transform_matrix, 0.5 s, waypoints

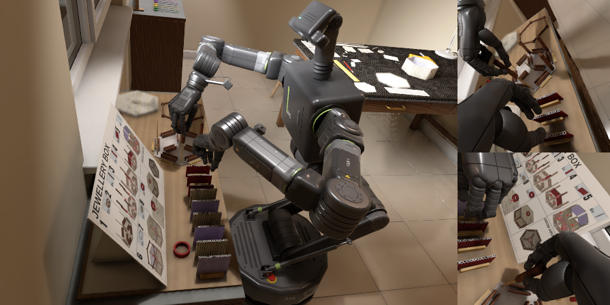R 488 24 155, 1 3 -100, 70 71 3, 6, tips 15 36 124, 24 57 125, 6 58 125, -10 40 60, -22 40 55. L 419 174 137, 0 0 -100, -26 97 0, 20, tips 15 -29 124, 23 -64 125, 6 -64 125, -10 -40 66, -22 -40 60. Base. Camera 585 923 775, -22 -76 -61, -98 17 14
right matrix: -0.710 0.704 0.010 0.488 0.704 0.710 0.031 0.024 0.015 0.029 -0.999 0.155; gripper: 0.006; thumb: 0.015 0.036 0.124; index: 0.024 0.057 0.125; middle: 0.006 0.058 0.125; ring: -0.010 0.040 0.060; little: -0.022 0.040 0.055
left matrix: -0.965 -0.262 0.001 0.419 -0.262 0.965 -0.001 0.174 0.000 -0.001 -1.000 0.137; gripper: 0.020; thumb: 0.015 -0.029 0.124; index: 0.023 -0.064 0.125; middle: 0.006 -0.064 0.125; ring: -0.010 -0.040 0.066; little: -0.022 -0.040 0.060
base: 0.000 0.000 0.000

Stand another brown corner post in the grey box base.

right matrix: -0.710 0.704 0.009 0.488 0.704 0.710 0.031 0.025 0.015 0.028 -0.999 0.144; gripper: 0.000; thumb: 0.015 0.042 0.123; index: 0.023 0.055 0.125; middle: 0.006 0.055 0.124; ring: -0.010 0.040 0.061; little: -0.021 0.040 0.055
left gripper: 0.019; ring: -0.010 -0.040 0.065; little: -0.021 -0.040 0.059
